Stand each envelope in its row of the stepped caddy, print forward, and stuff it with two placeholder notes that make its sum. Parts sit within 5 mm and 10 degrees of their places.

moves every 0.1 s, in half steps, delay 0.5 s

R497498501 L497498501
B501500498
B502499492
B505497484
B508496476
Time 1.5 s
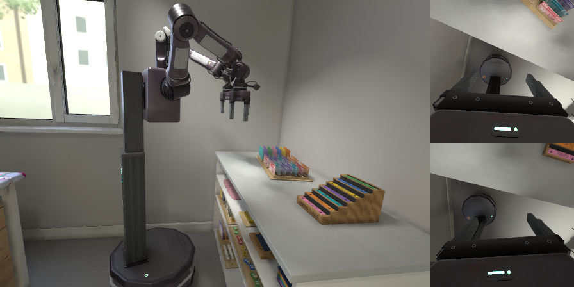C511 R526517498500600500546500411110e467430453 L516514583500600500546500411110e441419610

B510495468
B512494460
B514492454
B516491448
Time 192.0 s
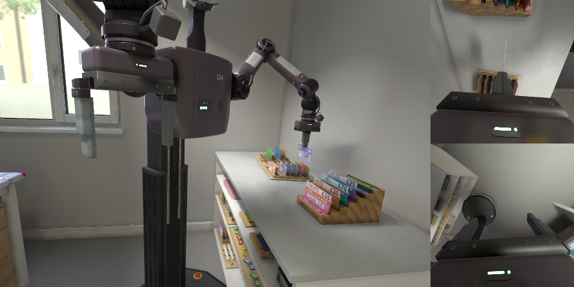C511 R472517328500600500437500422110e407430363 L614548509500600501400500491000e555433529

L517484395498496499500e546514447
L517492400498498499500e544516446
L513506418e542524449
L508516437e535524459
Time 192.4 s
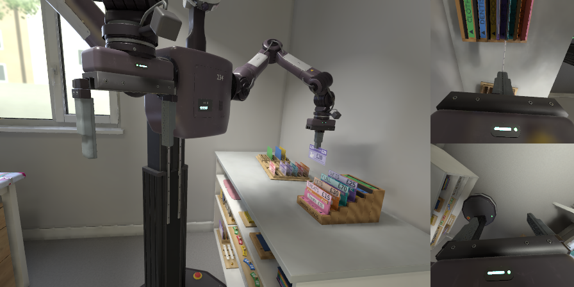C511 R472517327500600500437500422110e406430363 L618543486500600501401500488000e564434522

L504520464
L502518486
L498510499
hold
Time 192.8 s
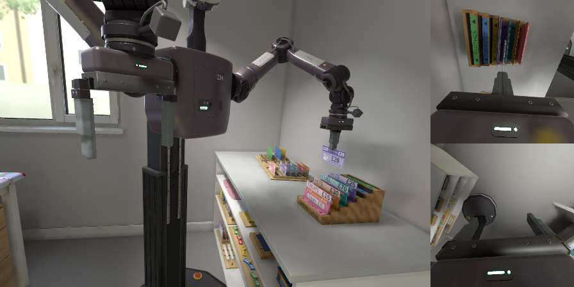C511 R472517327500600500437500422110e406430363 L623541460499600501401499485000e576437507

hold
hold
L502514501
L504530502499498497500
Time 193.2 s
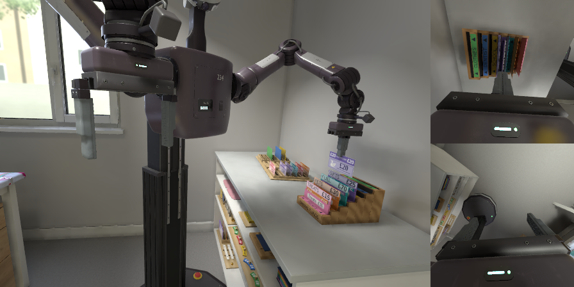C511 R472517327500600500437500422110e406430363 L624545453499600501401499485000e579440503

L505540503
L507542503
L510532503
L510520503500500500500
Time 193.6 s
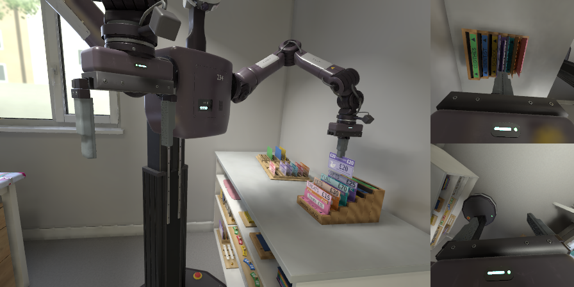C511 R472517327500600500437500422110e406430363 L624545453500600500401500485000e579440504

L507512503
L505510503
L503514504
L499518502
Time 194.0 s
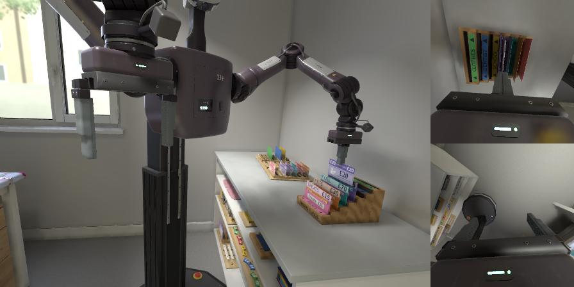C511 R472517327500600500437500422110e406430363 L626554453500600500401500484000e582444502

L497522501
L497520501
L497514501
L497508501
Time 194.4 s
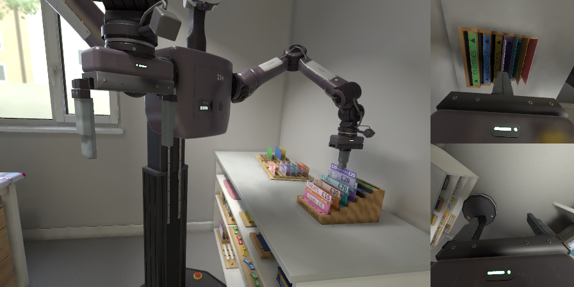C511 R472517327500600500437500422110e406430363 L628557454500600500401500484000e583446501

L499502502
hold
hold
hold
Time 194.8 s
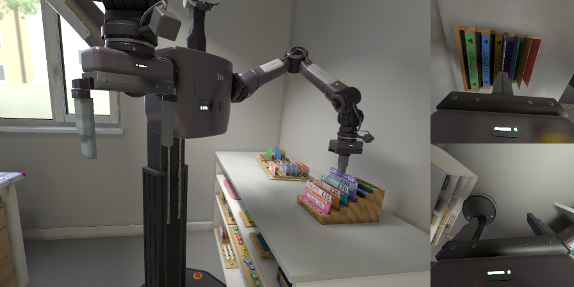C511 R472517327500600500437500422110e406430363 L628562454500600500401500484000e585448499

L497498501500500500520
hold
hold
hold
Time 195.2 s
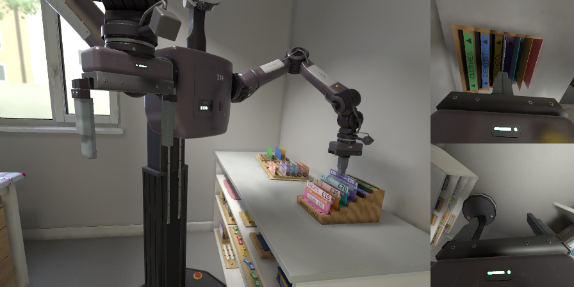C511 R472517327500600500437500422110e406430363 L628563454500600500401500484000e585449499

hold
hold
hold
hold
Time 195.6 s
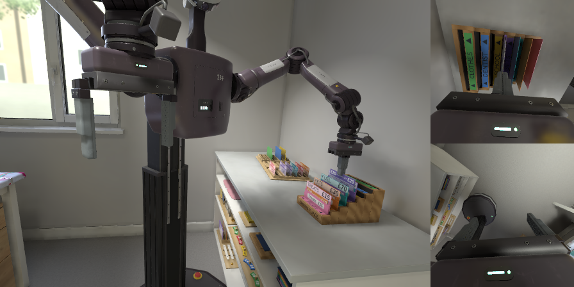C511 R472517327500600500437500422110e406430363 L628563454500600500401500484002e585449499

L497490510
L496484522
L495484538
L493490548500502500500
L493494543500514500500
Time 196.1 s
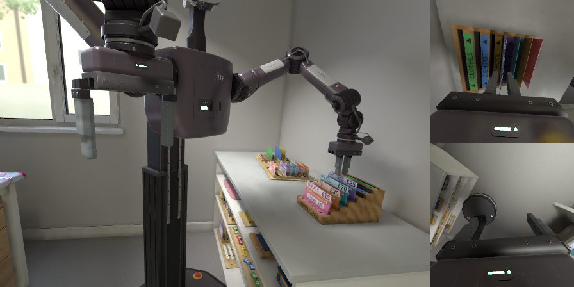C511 R472517327500600500437500422110e406430363 L628563454500600500401500484020e585449499

L493496532500526500500
L495498529500532500500
L495500533500536500500
L493500543500538500500
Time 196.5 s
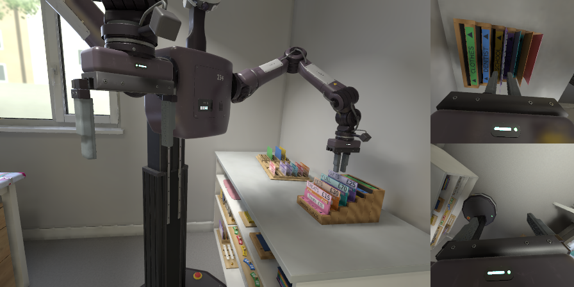C511 R472517327500600500437500422110e406430363 L627561458500600500401500484020e584447504

L491500551500538500500
L491500560500538500500
L489502564500538500500e481486522
L490502566500536500500e480484519
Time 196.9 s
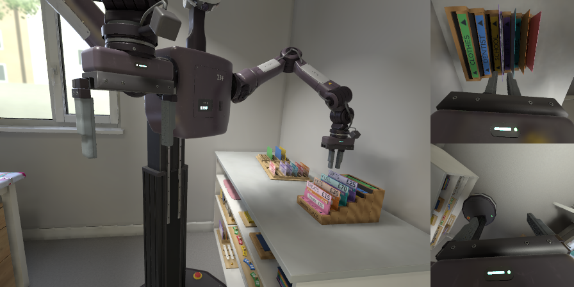C511 R472517327500600500437500422110e406430363 L626560466500600500400500501020e581446509

L490500566501536498500
L490502566501538498500
L490502566500538500500
L490502566502538501500
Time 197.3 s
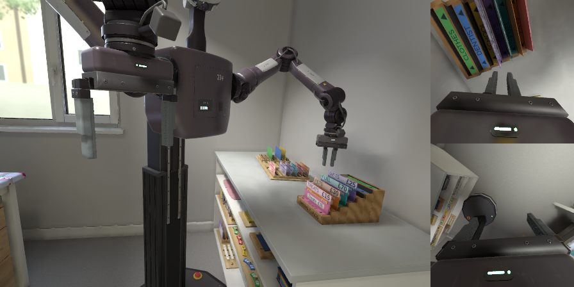C511 R472517327500600500437500422110e406430363 L625560477500600499405500530020e577444515

L490502566500538500500
L490500566500538500500
L488500565500538500500
L488502565501538498500
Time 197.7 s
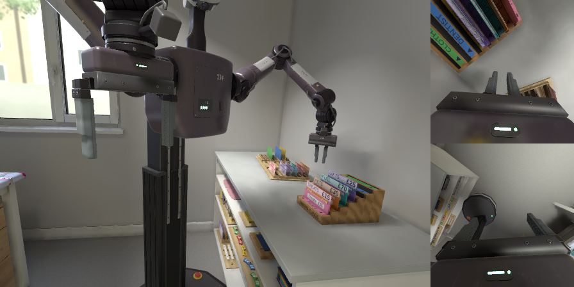C511 R472517327500600500437500422110e406430363 L623561491501600499417501555020e572441520

L490502566501538498500
L490500566500538500500e497492492
L490502566500536500500
L490502566500536500500
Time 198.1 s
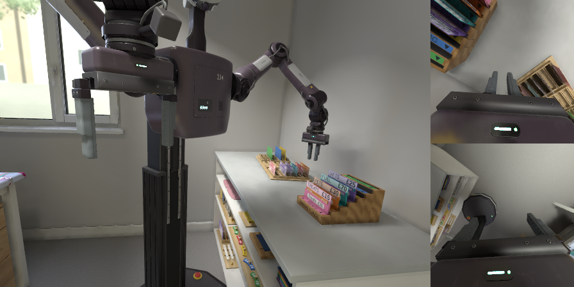C511 R472517327500600500437500422110e406430363 L621562506500600499436500577020e568438522

L489502564500538500500
L490502566501538498500
L490502566501538498500
L488500565500538500500
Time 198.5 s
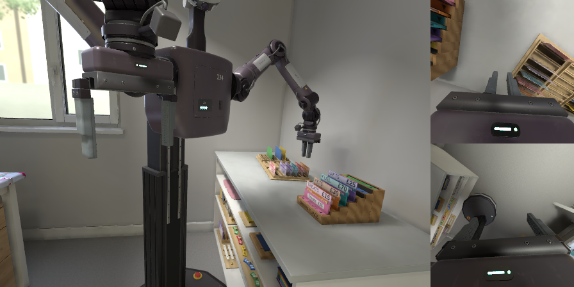C511 R472517327500600500437500422110e406430363 L619562520500600499461501592020e566436522

L489500564500536500500
L491502565500536500500
L490502566500538500500
L488502565500538500500
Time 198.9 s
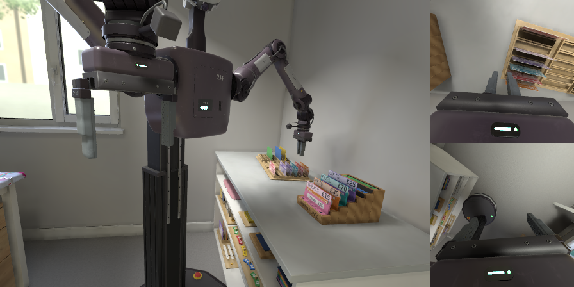C511 R472517327500600500437500422110e406430363 L617563537500600500493500600020e566436522

L490502566501538498500
L488502565501538498500
L488502565500536500500
L489500564500536500500
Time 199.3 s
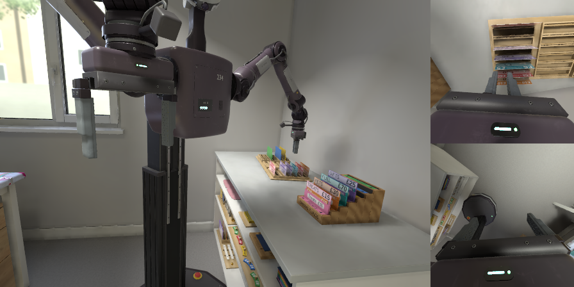C511 R472517327500600500437500422110e407430363 L615564549500600499518501598020e567437523

L491500565501538498500
L489502564501538498500
L489502559500538500500
L491502551500536500500
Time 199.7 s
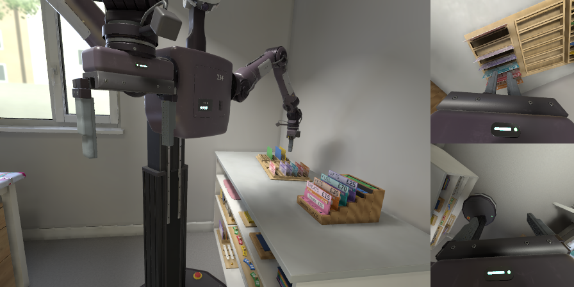C511 R472517328500600500437500422110e407430363 L613565566500600499549500587020e569443526

L493502548501536498500
L493502541501538498500
L492502536500538500500
L493502532500536500500
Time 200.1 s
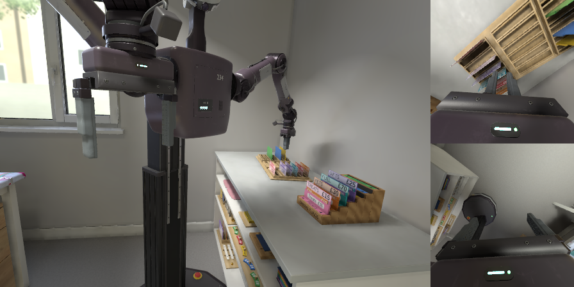C511 R472517328500600500437500422110e407430363 L611566580500600499572500570020e570449530

L494502530501534498500
L492504534502526501500
L492506540500514500500
L492512549501506498500
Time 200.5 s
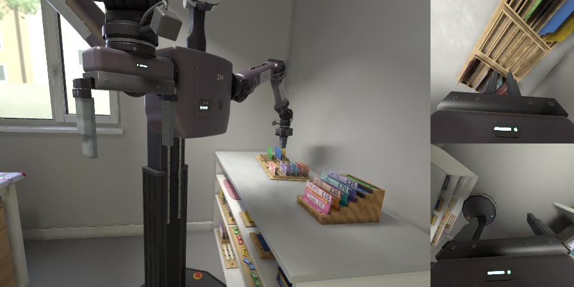C511 R472517328500600500437500422110e407430363 L610566590500600499589500546020e570456533

L490520553
L493522537500500500500
L497518516
L497508505
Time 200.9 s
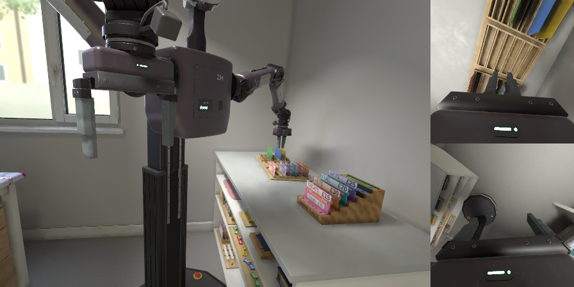C511 R472517328500600500437500422110e407430363 L609567596500600500596500526020e570460536

hold
hold
hold
hold
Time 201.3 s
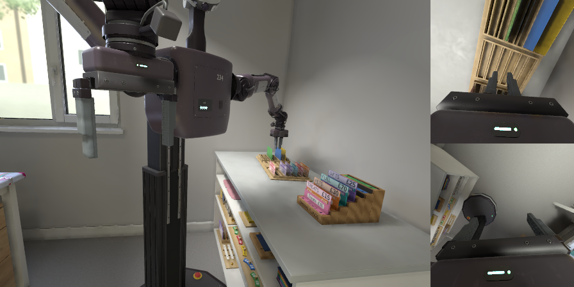C511 R472517328500600500437500422110e407430363 L608572606500600500597500524020e567471542

B495503497
B486509491
B475517484
B466524479
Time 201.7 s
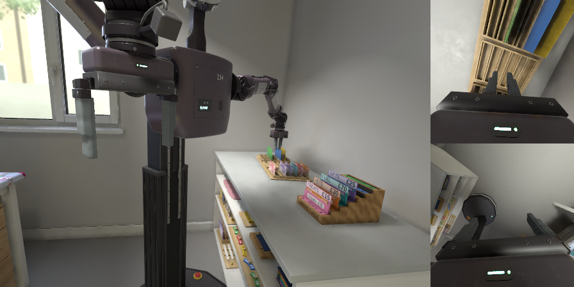C511 R472517327500600500437500422110e407430363 L608573607500600500597500524020e566473543

B458529475
B453533471
B449535469
B448536468
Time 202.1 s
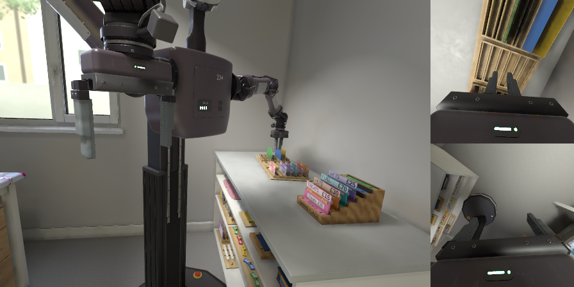C511 R470517329500600501436500423110e405430366 L609572607500600500597500523020e566473545

B449536468
B452534469
B457530472
B463526477
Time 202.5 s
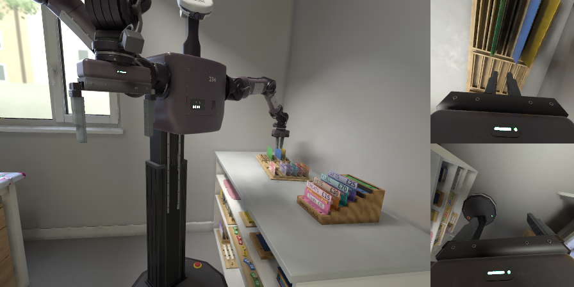C511 R454517352500600500430500428110e392430393 L614573618500600500599500515020e567473558

B471520482
B480514487
B490507493
hold
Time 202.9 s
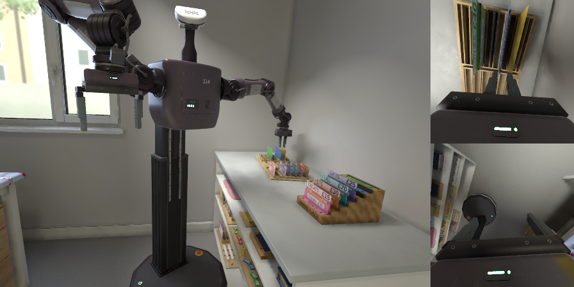C511 R436516384500600500423500436110e378430434 L624573631500600500600500504020e571473578

hold
hold
hold
hold
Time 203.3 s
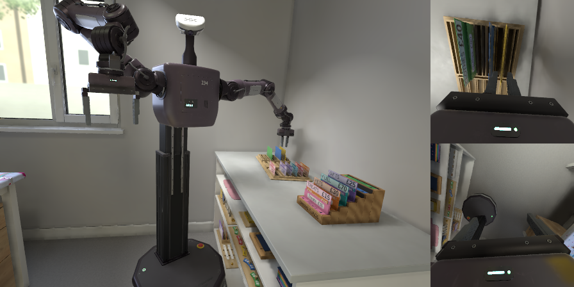C511 R429516399500600500420500440110e375430448 L628573637500600499600500499020e573473584

hold
hold
hold
L496498498
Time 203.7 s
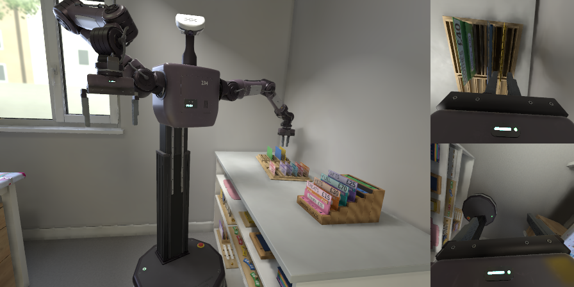C511 R429517398500600500420500440110e374430449 L629572636500600500600500499020e573473584

L494506499
L491514500
L491526500
L495532502
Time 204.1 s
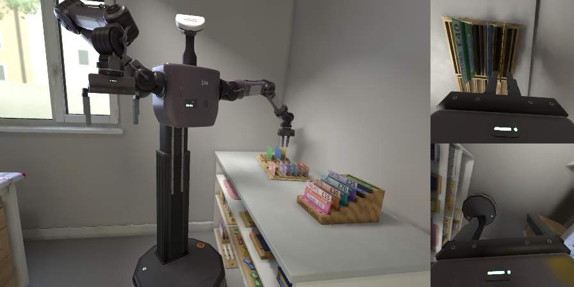C511 R429517399500600500420500440110e374430449 L629573636500600500600500499020e573473584

L496526500
L497514501
L497506501
hold
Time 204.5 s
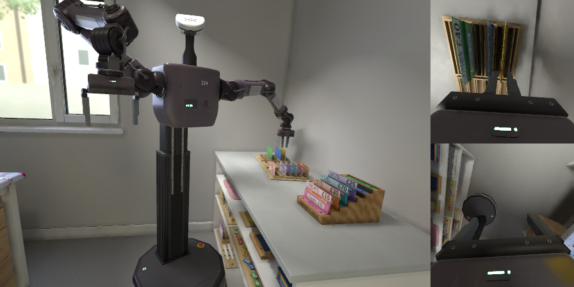C511 R429517399500600500420500440110e374430449 L628575636500600500600500499020e573475585

hold
L496498500500500500480
hold
L498498499
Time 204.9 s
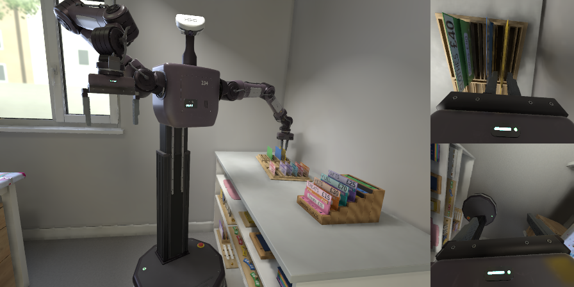C511 R429517399500600500420500440110e374430449 L628581636500600500600500499020e573479585

hold
hold
hold
hold
hold
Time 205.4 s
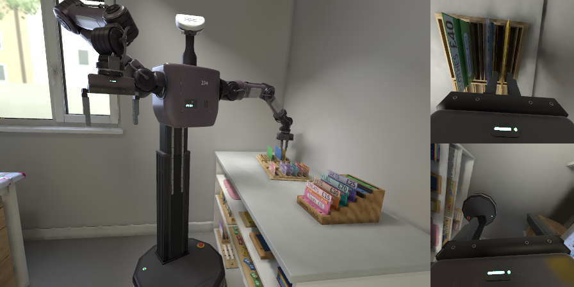C511 R429517399500600500420500440110e374430449 L628581636500600500600500499006e573479585

hold
hold
L496496500
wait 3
L497484501
L497468501
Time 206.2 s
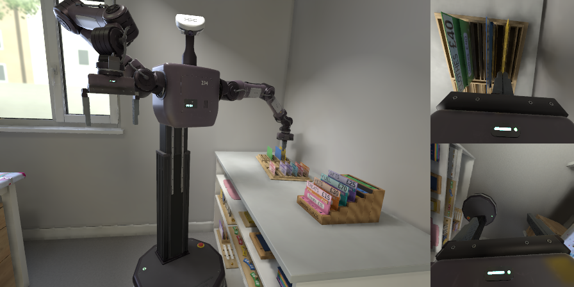C511 R429517399500600500420500440110e374430449 L628581636500600500600500499000e573479585

L496442498
L495420496
L497408488
L496410480
L498426477
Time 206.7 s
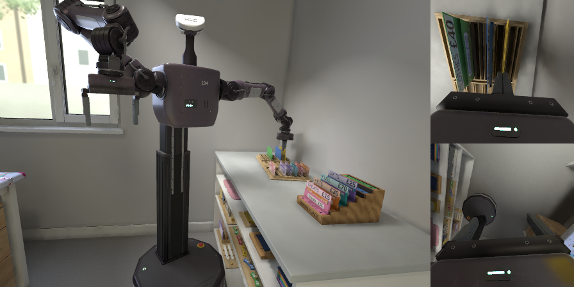C511 R429517399500600500420500440110e374430449 L628579636500600500600500499000e573475585

L498448472500498500500
L497468474500486500500
L497478479500474500500
L498482477498468499500
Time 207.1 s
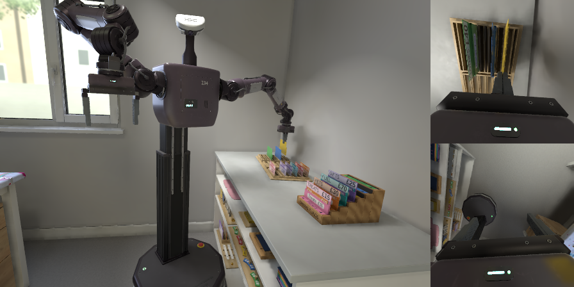C511 R429517399500600500420500440110e374430449 L628564635500600500600500499000e573464582

L497484470498464499500
L496488462500462500500
L498492454500464500500
L498492448500464500500
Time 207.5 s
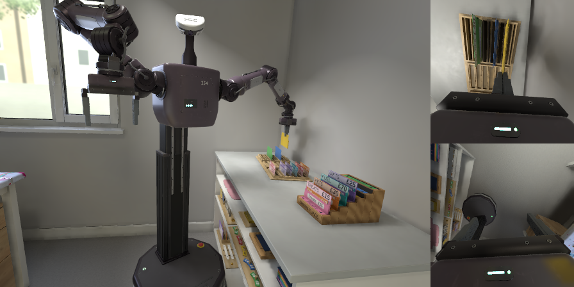C511 R429517399500600500420500440110e374430449 L628552629500600501600500504000e573453576

L497492447500464500500
L497494447500464500500
L497494447500464500500
L497492447500464500500
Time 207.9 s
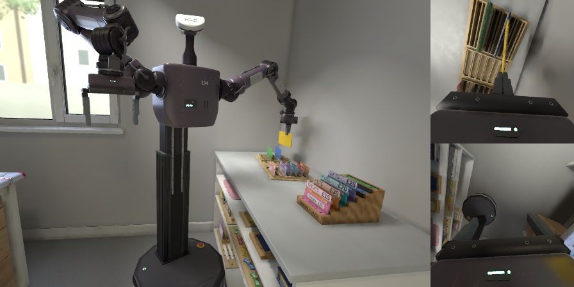C511 R429517399500600500420500440110e374430449 L628549621500600500594500533000e571445571

L497492445500462500500
L497494445498462499500
L498494448498464499500
L498494448500464500500
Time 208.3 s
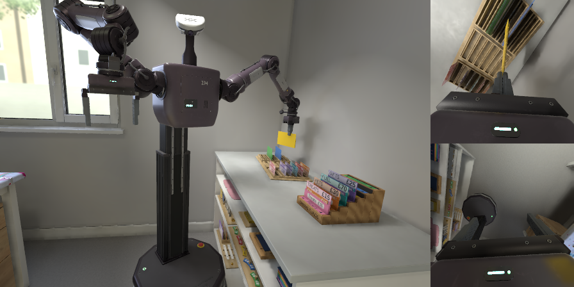C511 R429517399500600500420500440110e374430449 L628548609500600500581500558000e570439565

L497492445500464500500
L497492445500464500500
L497494447500464500500
L497494447500464500500
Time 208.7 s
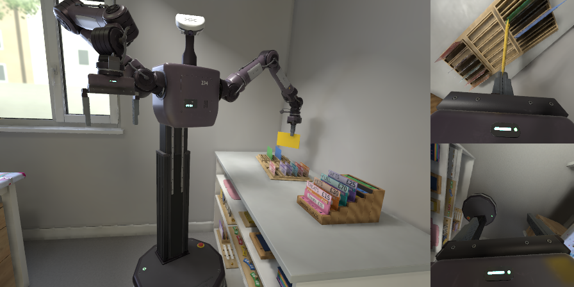C511 R429517399500600500420500440110e374430449 L628547597500600500562500579000e567434562

L497494447500464500500
L497492447500464500500
L497492445501464498500
L499494446499464497500e490498515
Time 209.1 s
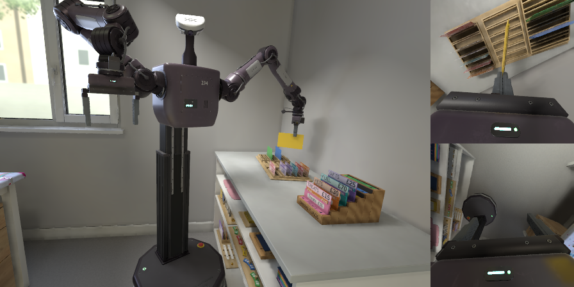C511 R429517399500600500420500440110e374430449 L628546585500600500537500593000e565431559

L497494447498462499500e492504531
L497494447500462500500e497510534
L498494448500464500500e501514529
L497494445499464502500e505514518
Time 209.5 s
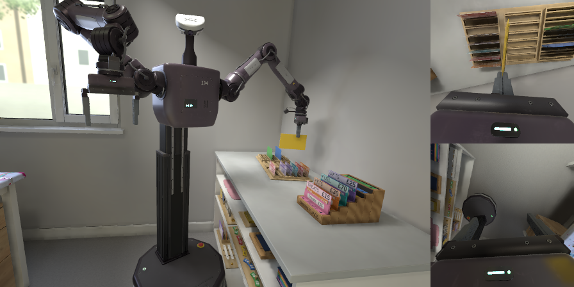C511 R429517399500600500420500440110e374430449 L628545575500600500514500599000e563429558

L497494447500464500500
L497494447500464500500
L497494447500464500500
L498494448500464500500
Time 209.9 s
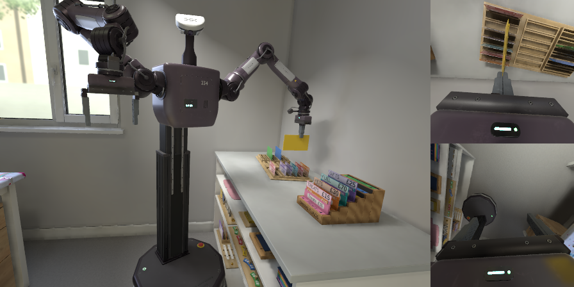C511 R429517399500600500420500440110e374430449 L628544563501600500485500599000e561429564

L498494448500464500500
L497494447500464500500
L497494445498464499500
L497494447498462499500
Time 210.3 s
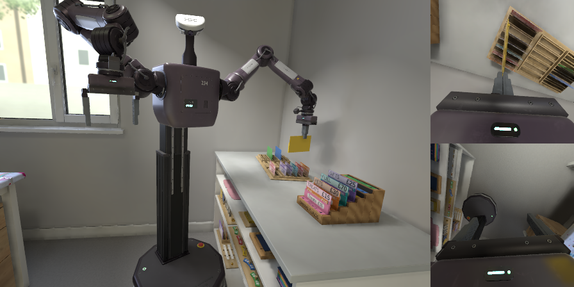C511 R429517399500600500420500440110e374430449 L628543549501600500455500589000e563432566

L497494447500462500500
L498494448500464500500
L497494450500464500500
L498494454500464500500
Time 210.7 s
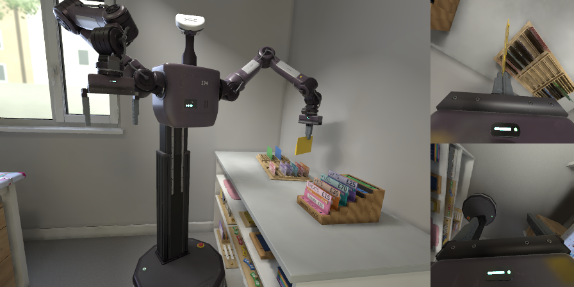C511 R429517399500600500420500440110e374430449 L628542537501600501432500573000e566434565

L498494457498464499500
L499496462498464499500
L497496465500464500500
L497496470500464500500e511504477
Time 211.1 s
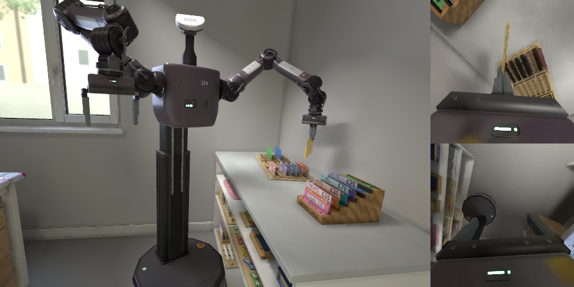C511 R429517399500600500420500440110e374430449 L628541527501600501416500554000e568436562

L498496472500464500500
L497498474498464499500
L497498474498464499500
L497498474500472500500
